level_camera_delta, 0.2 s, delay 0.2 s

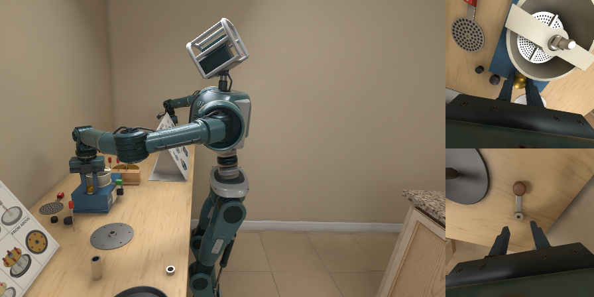R -325 537 1803, 14 98 11, -65 0 76, 44. L -463 501 858, 1 100 -1, 95 -1 31, 25. Base. Camera 606, 3 33 94, 100 -8 0

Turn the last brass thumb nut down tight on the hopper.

R500500500 L499500502501544501475 B500500500
